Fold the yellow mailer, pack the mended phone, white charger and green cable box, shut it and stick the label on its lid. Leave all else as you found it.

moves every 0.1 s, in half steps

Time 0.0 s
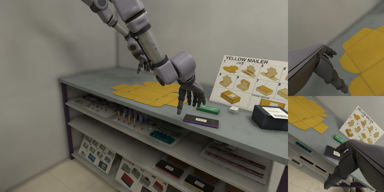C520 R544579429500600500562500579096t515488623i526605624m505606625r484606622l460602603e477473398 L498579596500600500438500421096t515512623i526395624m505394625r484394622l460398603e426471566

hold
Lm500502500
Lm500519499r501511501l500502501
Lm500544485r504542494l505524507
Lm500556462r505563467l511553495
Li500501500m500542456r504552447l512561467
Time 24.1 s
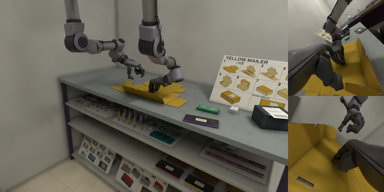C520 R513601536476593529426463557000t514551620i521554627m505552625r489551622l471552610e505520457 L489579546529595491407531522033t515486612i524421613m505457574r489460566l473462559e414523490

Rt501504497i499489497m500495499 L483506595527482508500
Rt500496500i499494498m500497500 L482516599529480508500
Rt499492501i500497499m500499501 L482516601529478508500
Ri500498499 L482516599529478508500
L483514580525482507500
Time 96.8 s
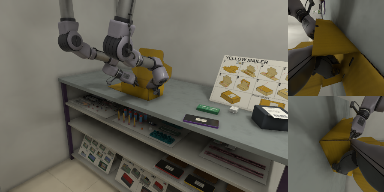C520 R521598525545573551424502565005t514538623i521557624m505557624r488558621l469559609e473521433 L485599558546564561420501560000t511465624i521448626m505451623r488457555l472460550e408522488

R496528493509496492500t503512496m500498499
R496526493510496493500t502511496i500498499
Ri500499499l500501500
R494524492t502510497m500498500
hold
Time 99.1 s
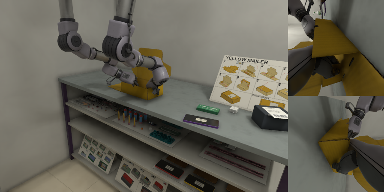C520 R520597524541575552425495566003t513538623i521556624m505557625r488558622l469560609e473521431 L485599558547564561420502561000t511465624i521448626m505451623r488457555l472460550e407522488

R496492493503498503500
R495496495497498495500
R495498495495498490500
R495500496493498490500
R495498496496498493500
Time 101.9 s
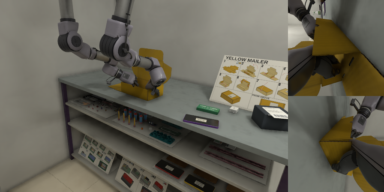C520 R520599524548572550427502568006t514537624i521557624m505557624r488557622l469561609e470520433 L485599558547564561420501560002t512466624i521447626m505450624r488457555l472460550e407522488

L498506493500500500500t500501500m500499500
L498500493t500501500i500499500m500499500
R497522497 L499488496t500503500i500497500m500497500
L494458500494498500500t501507500i501491500m500491501r500501503l500501503
L484428506486496504500t503510500i501488500m500487501r500502506l501502505
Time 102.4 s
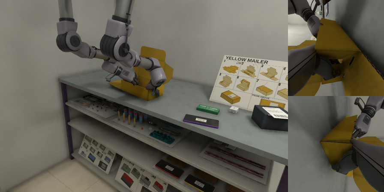C520 R520599524548571551427502568005t514537624i521558624m505557624r488557622l469561609e471520433 L484593558547567558420503560014t512471624i521441626m505444624r488458557l472460552e407522486

R496522499 L466420511470494510500t504513499i501487500m500485501r500502507l501503506
L451424519452490513500t503511500i501488500m500486501r500502506l500502505
R494524498 L439446531446488516500t501509500i501489500m500487501r500501505l500500504
R496526499 L434466542444486515500t500509500i501489499m500488500l500500503
L429488551445484518500t500506500i501492500m500491500
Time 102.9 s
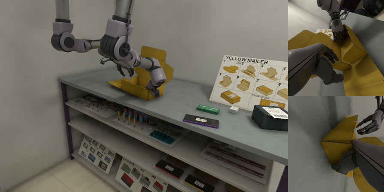C520 R520599524548571551427502568005t514537624i521557624m505557624r488557621l469561609e471520433 L471579563534589531414516549046t515485624i523424626m505425626r489460565l473462559e397523494

L425504558447482518500t500503500
L427512558448484516500t500499500
L430512557452484515500
L457506535470490510500
R497524497 L482504512
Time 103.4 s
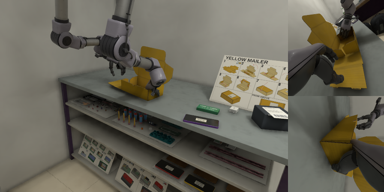C520 R520599524549571550427502568005t514536624i521557624m505557624r488557621l469561609e471520433 L453580575520598493406521528052t515487624i524420626m505420625r489460566l473463559e385520519

hold
hold
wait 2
L500500500
L501500502
L499500502
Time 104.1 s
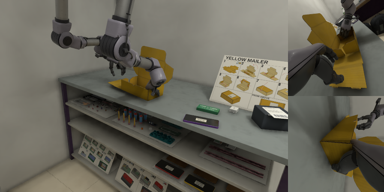C520 R520599524549571551427502568005t514536624i521557624m505557624r488557621l469561609e471520433 L454581575520598494406521529052t515487624i524420626m505420625r489460566l473463559e385520519

hold
hold
B500501499
R498524499508494494500 B500503497
R500524500508492494500 L498500499 B499506493
R504524501508492494500 B498509489
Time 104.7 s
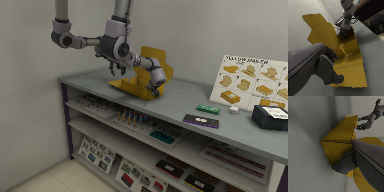C520 R520599524548571551426502568005t514536624i521557624m505557624r488557621l469561609e470520433 L454581576519598494407521530052t515487624i524420626m505420625r489460566l473463559e385520521

R505524504508490494500 B498511486
R505524504508490494500 B499513484
R506524502508490494500 B499514484
R505524504508490494500 B498514484
R505524504507490496500 B498513485
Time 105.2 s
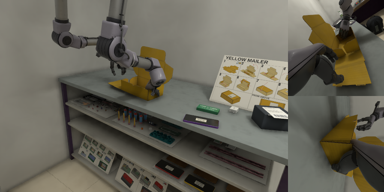C520 R520599524549571550427502568005t514536624i521557624m505557624r488557621l469561609e467521435 L454581578519598492409520535052t515487624i524420626m505420625r489460566l473463559e382520527

R503524503507490496500 B498511486
R501524502 B499509489
R500524500508492494500 B499506493
hold
hold
